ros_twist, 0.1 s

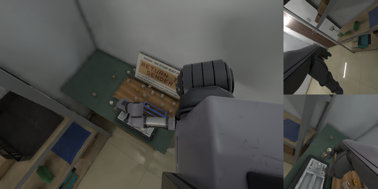R 329 -307 889, 5 0 -100, 86 -51 4, 16, tips 15 25 124, 22 68 126, 5 44 74, -11 40 66, -27 38 59. L 276 281 932, -1 34 -94, -92 -37 -13, 96, tips 15 12 123, 26 -105 124, 5 -106 125, -16 -106 122, -40 -102 103. Base. Head -83 66. Camera 167 -59 1751, 5 -40 -91, -99 -12 0

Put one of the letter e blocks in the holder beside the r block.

right_twist: {linear: {x: 0.140, y: -0.067, z: -0.015}, angular: {x: -0.01, y: 0.08, z: -1.23}}
right_gripper: {position: 0.016}
right_thumb: {thumb_x: 0.000, thumb_y: 0.000, thumb_z: 0.000}
right_index: {index_x: 0.000, index_y: 0.000, index_z: 0.000}
right_middle: {middle_x: 0.000, middle_y: 0.000, middle_z: 0.000}
right_ring: {ring_x: 0.000, ring_y: 0.000, ring_z: 0.000}
right_little: {little_x: 0.000, little_y: 0.000, little_z: 0.000}
left_twist: {linear: {x: 0.000, y: 0.000, z: 0.000}, angular: {x: 0.00, y: 0.00, z: 0.00}}
left_gripper: {position: 0.096}
left_thumb: {thumb_x: 0.000, thumb_y: 0.000, thumb_z: 0.000}
left_index: {index_x: 0.000, index_y: 0.000, index_z: 0.000}
left_middle: {middle_x: 0.000, middle_y: 0.000, middle_z: 0.000}
left_ring: {ring_x: 0.000, ring_y: 0.000, ring_z: 0.000}
left_little: {little_x: 0.000, little_y: 0.000, little_z: 0.000}
cmd_vel: {linear: {x: 0.000, y: 0.000}, angular: {z: 0.00}}
head: {pan: 0.00, tilt: 0.00}
